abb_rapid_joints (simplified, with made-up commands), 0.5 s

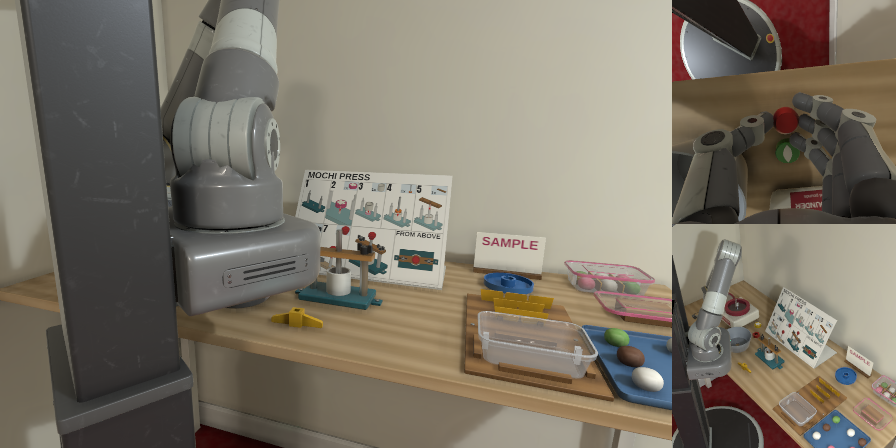R joints -46 34 46 134 -39 34 -8, 28 358 55, -17 -7 -98, -42 91 0, 30, tips 0 -25 175, 30 19 176, 0 29 179, -30 20 176. Torso joints 780. Base. Camera -154 -510 355, 60 77 -21, 79 -61 1
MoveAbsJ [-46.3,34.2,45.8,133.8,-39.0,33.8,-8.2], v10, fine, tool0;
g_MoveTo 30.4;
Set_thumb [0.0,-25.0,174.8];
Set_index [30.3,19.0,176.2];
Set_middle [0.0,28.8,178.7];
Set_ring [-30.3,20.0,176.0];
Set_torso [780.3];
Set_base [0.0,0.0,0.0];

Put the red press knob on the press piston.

MoveAbsJ [-29.1,17.4,54.7,139.1,-29.4,40.3,-12.9], v300, fine, tool0;
g_MoveTo 15.9;
Set_thumb [0.0,-17.2,171.8];
Set_index [30.3,18.8,176.3];
Set_middle [0.0,15.6,175.4];
Set_ring [-30.3,19.7,176.1];
Set_base [0.3,0.0,0.0];
